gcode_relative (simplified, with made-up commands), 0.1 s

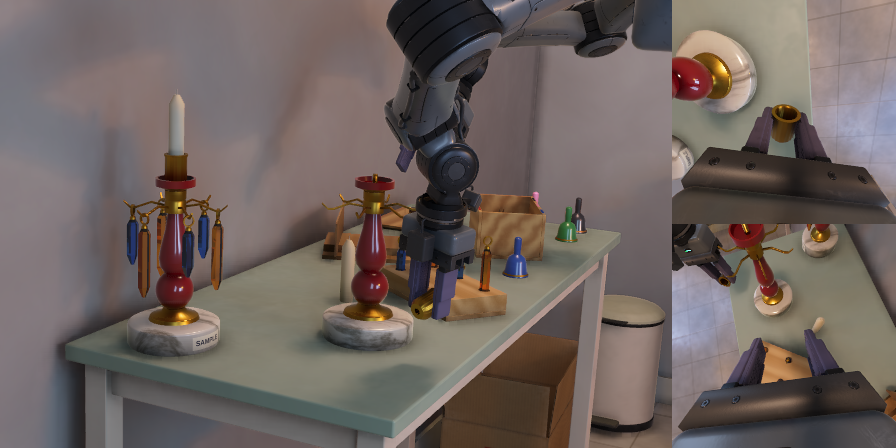R 413 -130 237, 16 60 -78, 97 -26 0, 56. L 321 164 91, 8 -14 -99, -88 45 -14, 33. Base. Camera 21 1584 518, 29 -93 -22, -95 -31 4

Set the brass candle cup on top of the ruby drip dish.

T2 G91 G1 X-1.0 Y-4.8 Z8.3 A-3.5 B0.1 C2.0 S26.7
